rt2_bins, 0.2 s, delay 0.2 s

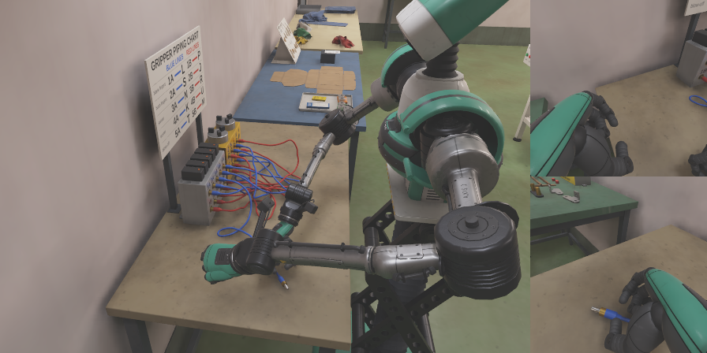R 337 175 26, -27 41 -87, 83 56 0, 12, tips 17 28 106, 17 66 107, 7 43 74, -10 40 66, -21 39 60. L 436 324 180, -1 -50 -87, -100 3 -1, 13, tips 18 -28 106, 17 -67 108, 6 -43 74, -10 -40 66, -22 -39 60. Base. Camera 240 951 818, 15 -84 -53, -98 -18 0

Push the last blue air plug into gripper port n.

0 128 129 119 128 128 130 229 128 131 128 128 127 128 128 128 128 128 128 128 128 128 128 128 128 128 128 128 128 221 128 128 128 128 128 128 128 128 128 128 128 128 128 128 128 128 128 128
